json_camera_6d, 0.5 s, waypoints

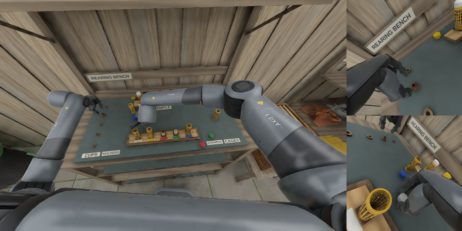R -177 51 689, 0 60 80, -51 -68 52, 20, tips 17 28 123, 25 64 125, 6 64 125, -13 40 64. L -460 -37 707, 1 60 80, 11 80 -60, 18, tips 17 -23 124, 26 -70 125, 6 -44 75, -13 -40 67. Base. Head 3 53. Camera 620, 0 -60 -80
{"right": {"position": [-0.177, 0.051, 0.689], "rotation": [-0.858, 0.409, -0.312, -0.514, -0.684, 0.517], "gripper": 0.020, "thumb": [0.017, 0.028, 0.123], "index": [0.025, 0.064, 0.125], "middle": [0.006, 0.064, 0.125], "ring": [-0.013, 0.040, 0.064]}, "left": {"position": [-0.460, -0.037, 0.707], "rotation": [0.994, -0.090, 0.058, 0.107, 0.796, -0.596], "gripper": 0.018, "thumb": [0.017, -0.023, 0.124], "index": [0.026, -0.070, 0.125], "middle": [0.006, -0.044, 0.075], "ring": [-0.013, -0.040, 0.067]}, "base": [0.000, 0.000, 0.000], "head": [0.054, 0.924]}

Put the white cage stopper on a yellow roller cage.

{"right": {"position": [-0.177, 0.017, 0.640], "rotation": [-0.858, 0.409, -0.312, -0.514, -0.684, 0.517], "gripper": 0.005, "thumb": [0.018, 0.037, 0.121], "index": [0.025, 0.059, 0.124], "middle": [0.006, 0.060, 0.123], "ring": [-0.013, 0.041, 0.059]}, "left": {"position": [-0.460, -0.037, 0.707], "rotation": [0.994, -0.090, 0.058, 0.107, 0.796, -0.596], "gripper": 0.018, "thumb": [0.017, -0.023, 0.124], "index": [0.026, -0.070, 0.125], "middle": [0.006, -0.044, 0.074], "ring": [-0.013, -0.040, 0.066]}, "base": [0.000, 0.000, 0.000], "head": [0.057, 0.924]}
